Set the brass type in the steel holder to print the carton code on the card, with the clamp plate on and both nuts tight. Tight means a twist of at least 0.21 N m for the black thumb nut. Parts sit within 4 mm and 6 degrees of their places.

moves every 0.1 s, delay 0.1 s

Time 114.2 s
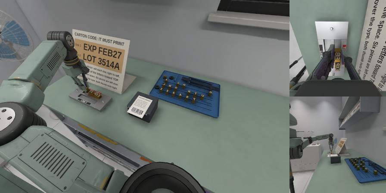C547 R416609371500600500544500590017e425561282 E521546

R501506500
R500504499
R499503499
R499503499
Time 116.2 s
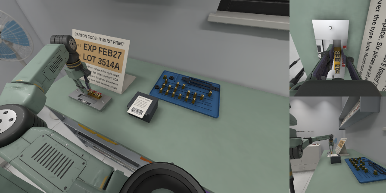C547 R417610371500600500545500590024e424563282 E521546

R513470500
R526473500
R541478501
R554484501
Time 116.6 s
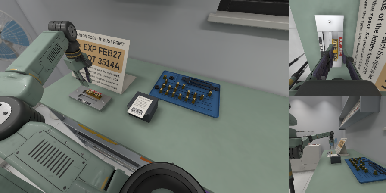C547 R424599371500600500544500590024e426557283 E521546

R563490501500500499500
R567495501
R569498501
R569499501
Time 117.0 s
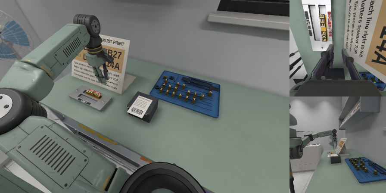C547 R450595372500600500544500590024e428553285 E521546

R568500501
R569501501
R568504501
R570508501e522494527
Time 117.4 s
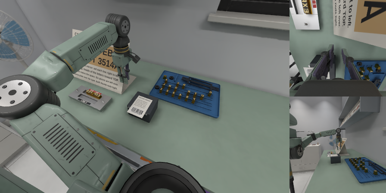C547 R479595372500600500544500590024e434551293 E521546

R567513501
R569517501
R568519501
R565521501
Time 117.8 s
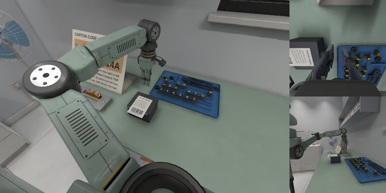C547 R507601372500600500544500590024e444549305 E521546

R557521500
R544519500500499499500
R529514501
R516509501
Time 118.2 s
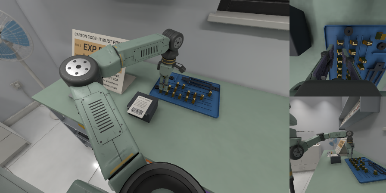C547 R529609372500600499544501590024e456552317 E521546

R508505500501500500500
hold
hold
hold
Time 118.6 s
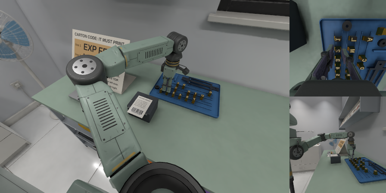C547 R532611372500600500544500590024e459553319 E521546

hold
R500505501
R500510501
R500511500
R500508500
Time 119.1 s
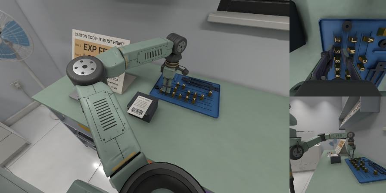C547 R532613373500600500544500590024e459554319 E521546

R499505500
R500503500500500500490
hold
hold
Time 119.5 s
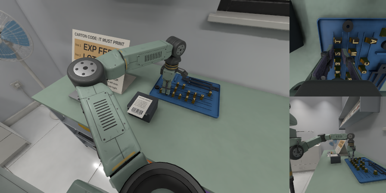C547 R532615372500600500544500590024e458555319 E521546

hold
hold
hold
R499498500500500500494
R499486500
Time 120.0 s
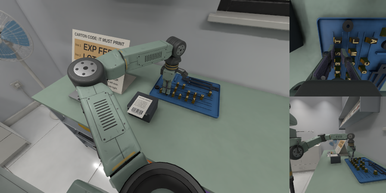C547 R532615372500600500544500590018e458555320 E521546

R500472500
R500465500
R499468500
R493471500
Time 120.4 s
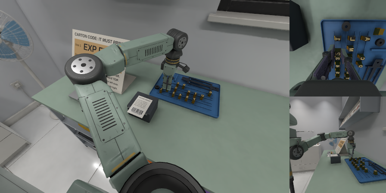C547 R532606372500600500544500590017e459551319 E521546

R484475500
R469479500
R456485500
R445490500
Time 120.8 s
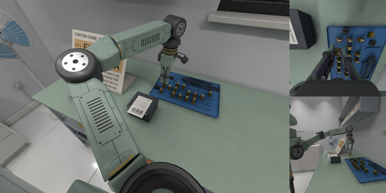C547 R525595373500600500544500590017e456546315 E521546

R439494501
R438497501
R436499500
R439500500
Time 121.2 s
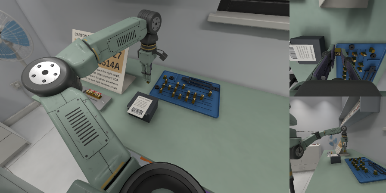C547 R501592373500600500544499590017e444547304 E521546

R437500500
R438500500
R438501500
R437502500
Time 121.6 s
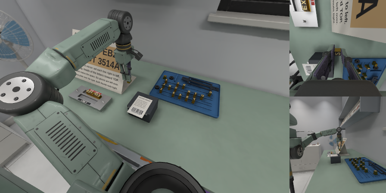C547 R475592373501600500544499590017e434550294 E521546

R437504500500501500500
R437508500
R437513501
R438516501
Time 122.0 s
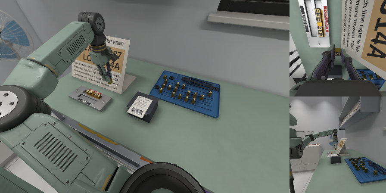C547 R448594373501600500545499589017e429554287 E521546

R439517500
R445517500
R454517500
R467515501
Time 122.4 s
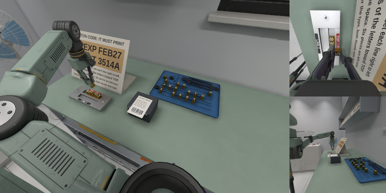C547 R423601373502600500545499590017e426558284 E521546

R479510501
R490505501
R496502501500500501500
hold
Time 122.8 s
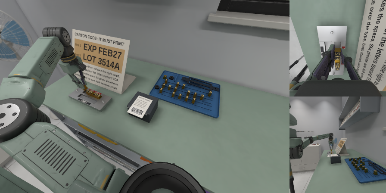C547 R413605373501600500545499589017e426561285 E521546

hold
hold
R501504499
R501508499
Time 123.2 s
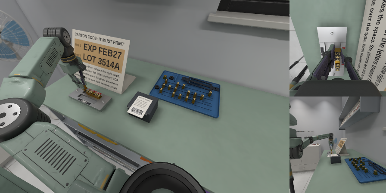C547 R413606373500600500545500589017e426561285 E521546

R501511499
R500511500
R500508500
R500505499
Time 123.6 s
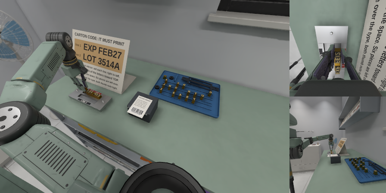C547 R413610373500600500545500589017e425563284 E521546

R500503499
R499503499
R499504499
R499505500
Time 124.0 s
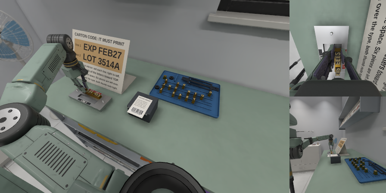C547 R413612373500600500545500589017e425564284 E521546

R500505500
R501504500
R502503500
R503502501
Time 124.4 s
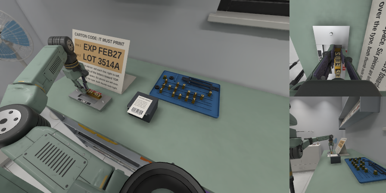C547 R413613373500600500545500589017e425565284 E521546

hold
hold
R502501501500500500510
R501501501500500500506
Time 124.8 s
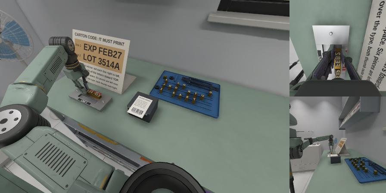C547 R413614373500600500545500590018e425565284 E521546

hold
hold
hold
R500497500
R500493500
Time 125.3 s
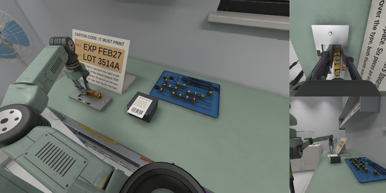C547 R414614373500600500545500590024e425565284 E521546

R501482500
R502473500
R508469499
R517470498
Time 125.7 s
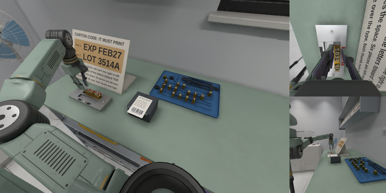C547 R414606373500600500544500590024e425562284 E521546

R533475497
R546481495
R557488494
R563493493
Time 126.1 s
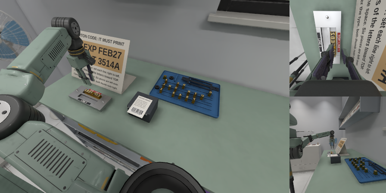C547 R429596371499600500545500589024e426556283 E521546

R566497492
R567499492e505492506
R567500493e507492509
R566500493e510493515
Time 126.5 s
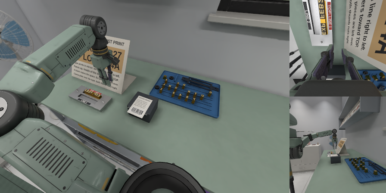C547 R456595368499600500545500590024e428553284 E521546

R567500493e512494518
R566500493e514493520
R567500493e517492523
R566500493
